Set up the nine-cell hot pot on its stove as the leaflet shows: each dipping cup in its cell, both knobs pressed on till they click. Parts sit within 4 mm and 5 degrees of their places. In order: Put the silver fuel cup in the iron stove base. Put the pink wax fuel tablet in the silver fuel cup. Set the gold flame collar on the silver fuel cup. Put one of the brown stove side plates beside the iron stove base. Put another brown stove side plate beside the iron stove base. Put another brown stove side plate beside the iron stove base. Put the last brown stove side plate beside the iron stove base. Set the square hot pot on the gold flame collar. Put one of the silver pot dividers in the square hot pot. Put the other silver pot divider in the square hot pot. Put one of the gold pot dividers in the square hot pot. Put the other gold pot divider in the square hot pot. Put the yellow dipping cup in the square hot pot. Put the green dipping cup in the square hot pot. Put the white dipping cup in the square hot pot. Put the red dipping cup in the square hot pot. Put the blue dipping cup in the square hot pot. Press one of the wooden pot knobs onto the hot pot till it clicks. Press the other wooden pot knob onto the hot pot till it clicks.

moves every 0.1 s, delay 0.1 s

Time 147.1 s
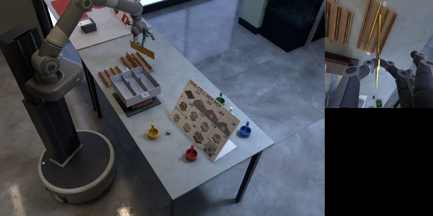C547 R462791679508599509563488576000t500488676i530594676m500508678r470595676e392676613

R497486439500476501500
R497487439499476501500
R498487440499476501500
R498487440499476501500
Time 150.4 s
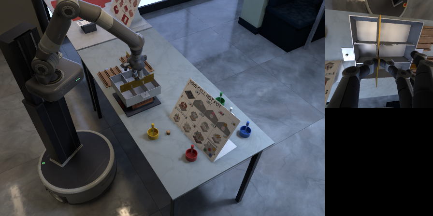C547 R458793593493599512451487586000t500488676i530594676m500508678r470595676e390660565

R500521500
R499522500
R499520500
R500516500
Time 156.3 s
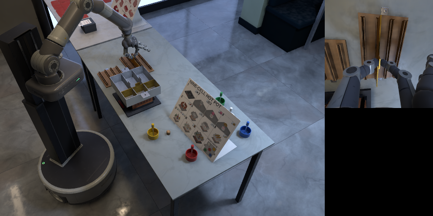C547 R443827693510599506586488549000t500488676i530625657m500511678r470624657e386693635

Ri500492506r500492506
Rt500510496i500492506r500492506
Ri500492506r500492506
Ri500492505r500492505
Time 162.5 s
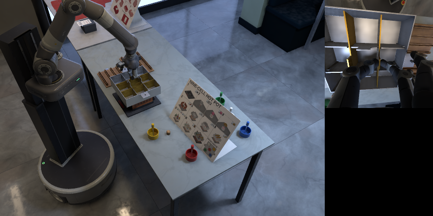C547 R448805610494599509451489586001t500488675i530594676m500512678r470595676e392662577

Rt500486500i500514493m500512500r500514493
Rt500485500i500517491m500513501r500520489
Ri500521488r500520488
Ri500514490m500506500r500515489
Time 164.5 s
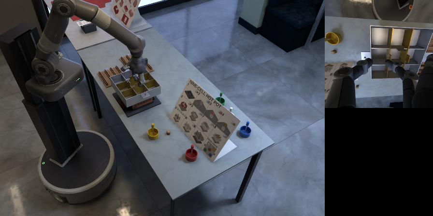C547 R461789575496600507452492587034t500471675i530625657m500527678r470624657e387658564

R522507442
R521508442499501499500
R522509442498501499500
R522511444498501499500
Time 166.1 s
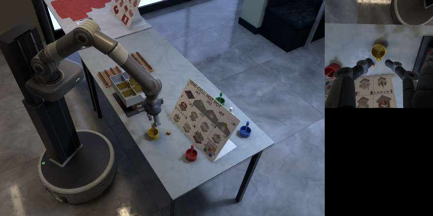C547 R482814520499600503454497589034t500471675i530625657m500527678r470624657e410682541

R499516501
R499519501
R500516500
R500509500
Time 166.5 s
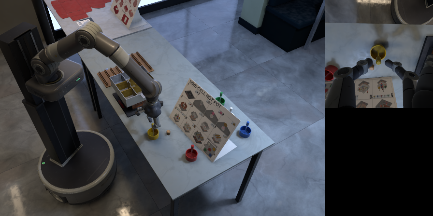C547 R482820521498600503454496589034t500471675i530625657m500527678r470624657e412685541

hold
hold
hold
Rt500503500m500496500
Rt500504500
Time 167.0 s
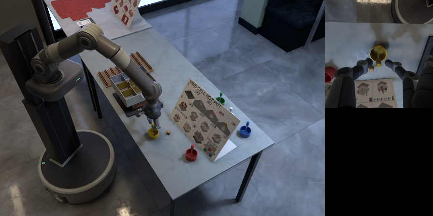C547 R482822521499600503454497589034t500471675i530625657m500527678r470624657e413686540

Rm500496500
Rt500504500m500496500
Rt500504500m500496500
Rt500504500m500496500
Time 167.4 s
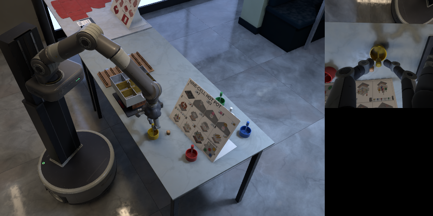C547 R482822521499600503454497589024t500475675i530625657m500522678r470624657e413686540

Rt500504500m500496500
Rt500504500m500496500
Rt500504500m500496500
Rt500504500m500496500
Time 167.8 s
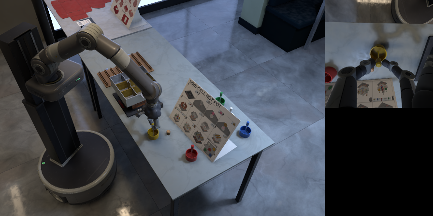C547 R482822521499600503454497589015t500479675i530625657m500518678r470624657e413686540

Rt500499500m500499500
Rt500502499i500499501m500495498r500498502
Rt500506498i500495504m500489496r500493506
Rt500509496i500491507m500486494r500493506
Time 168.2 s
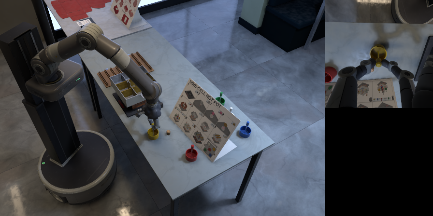C547 R482822521499600503454497589013t500480676i530624658m500516678r470624658e413686540

Rt500509497i500492506r500492506
Rt500509497i500492506m500487495r500492506
Ri500492505r500492506
Ri500492505r500492505
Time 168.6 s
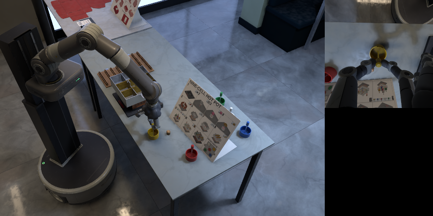C547 R482822521499600503454497589011t500481675i530614666m500515677r470614666e413686540

R500500500i500492505r500492505
R500499500i500492505r500492505
R500490500i500492505r500492505
R500480500i500491504r500492504
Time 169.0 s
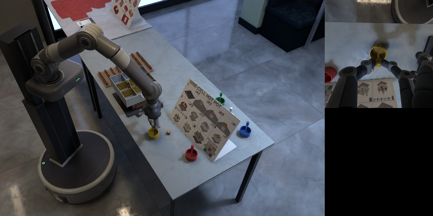C547 R482822521498600503454496589011t500481675i530604672m500515678r470604672e413686540

R501469502
R503463507i500495502
R510461521500501501500r500497501
R517463535500502501500e497489524
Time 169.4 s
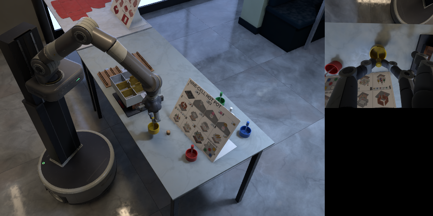C547 R483808523499600503454497589011t500481675i530596676m500515678r470597675e409680542

R522467544500502500500e501493527
R523471548500502500500
R520472549500503500500
R516472551500503500500
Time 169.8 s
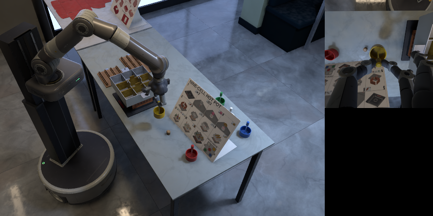C547 R493794542499600503458497590011t500481675i530595676m500515678r470595676e408676553

R508471552501502500500
R499471553501502501500
R490471551500503501500
R483472550500503500500
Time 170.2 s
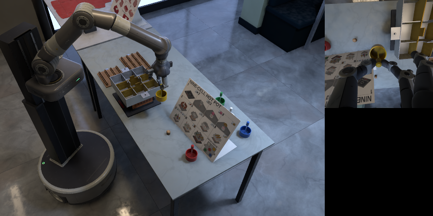C547 R495781565498600503461496592011t500481675i530595676m500515678r470595676e406673563

R477474549500503500500
R474477547
R475486542501502501500e480486517
R480496534501502501500
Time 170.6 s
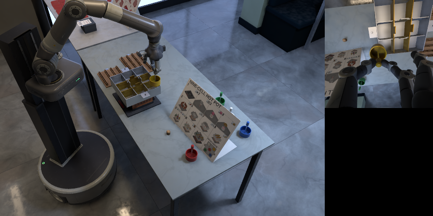C547 R485771587499600503465497594011t500481675i530595676m500515678r470595676e396664571

R488512521
R495524509
R498527502
R499522500
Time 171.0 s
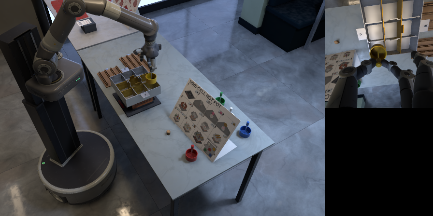C547 R480777595498600503466496594011t500481675i530595676m500515678r470595676e394663575

R499512499
R500504499
R500500500
hold
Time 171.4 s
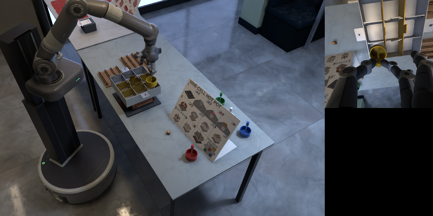C547 R480782594498600504466496594011t500481675i530595676m500515678r470595676e396665575

hold
hold
R500501499
R500503499
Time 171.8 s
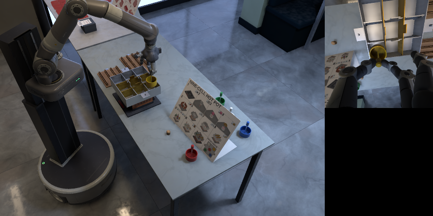C547 R480782595498600504466496594011t500481675i530595676m500515678r470595676e396665575

R500508499
R500514500
R500518500
R500520500
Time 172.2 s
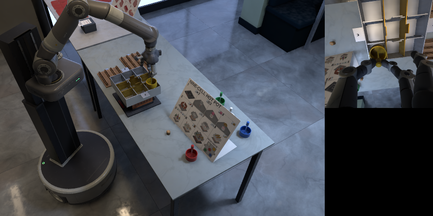C547 R480787594498600504466496594011t500481675i530595676m500515678r470595676e398666575

R500520499
R500519499
R500516500
R499513500
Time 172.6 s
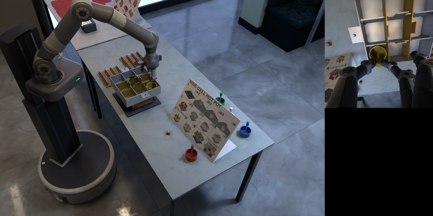C547 R480795594498600504466496594011t500481675i530595676m500515678r470595676e402669576

R500507500
R500502500
hold
hold
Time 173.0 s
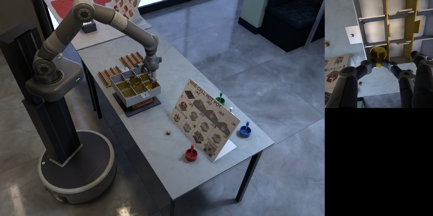C547 R480798594498600504466496594011t500481675i530595676m500515678r470595676e403671576

Rt500504499m500493498
Rt500501500m500499500
Rt500499500m500501500
Rt500497500m500503500
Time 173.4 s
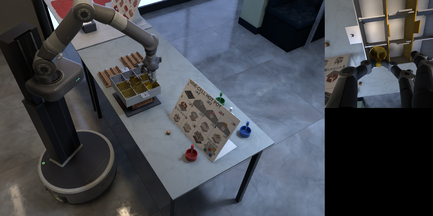C547 R480798594498600504466496594013t500481676i530595676m500516678r470595676e403671576

Rt500496499m500503499
Rt500491500i500509496m500509500r500508496
Rt500492500i500519490m500509500r500517491
Ri500520488r500517490
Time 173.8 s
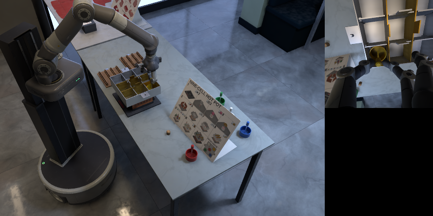C547 R480798594498600504466496594025t500475675i530600674m500522678r470599674e403670576

Ri500516489r500516489
Ri500512491r500514490
R500495499i500509493
R500486499r500506495
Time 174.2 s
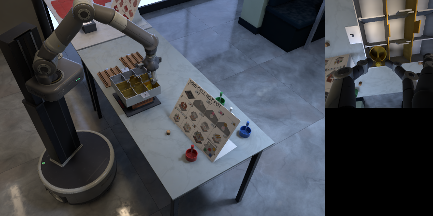C547 R480798594498600504466496594033t500471676i530621660m500527678r470621660e403670576

R499477500i500502498r500502498
R499472500r500502498
R493475499r500504496
R481482496i500503497
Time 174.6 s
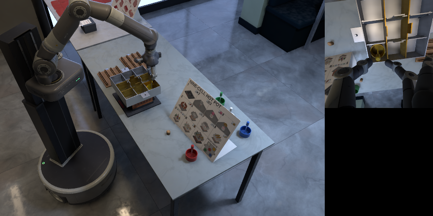C547 R480788594499600504466496594033t500471676i530622659m500527678r470622660e399667575

R467490493
R457496491r500504496e468480498
R459499492
R469500494
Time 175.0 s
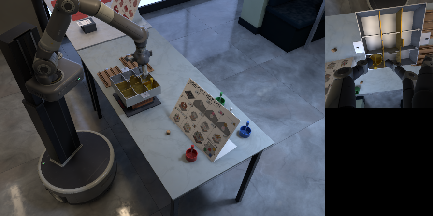C547 R465784591499600504466496594033t500471676i530622659m500527678r470622660e388659573

R482501496
R493501498
hold
hold
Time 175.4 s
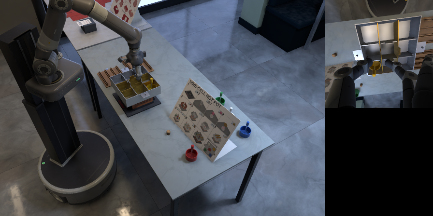C547 R458784590499600504466496594033t500471676i530622659m500527678r470622660e381656572

hold
B504500494
B510500484
B517500472
